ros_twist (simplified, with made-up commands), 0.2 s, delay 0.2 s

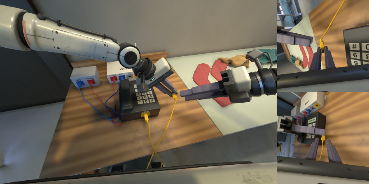R 364 -210 127, 34 67 -67, 0 -71 -71, 29. L 405 -176 100, 0 -71 -71, 0 71 -71, 12. Base. Head -4 50. Camera 147 -5 424, 64 -5 -77, -7 -100 0

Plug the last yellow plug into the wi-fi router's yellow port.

right_twist: {linear: {x: 0.012, y: 0.029, z: -0.033}, angular: {x: 0.02, y: 0.00, z: 0.00}}
right_gripper: {position: 0.029}
left_twist: {linear: {x: 0.000, y: 0.000, z: 0.000}, angular: {x: 0.00, y: 0.00, z: 0.00}}
left_gripper: {position: 0.000}
cmd_vel: {linear: {x: 0.000, y: 0.000}, angular: {z: 0.00}}
head: {pan: 0.00, tilt: 0.00}
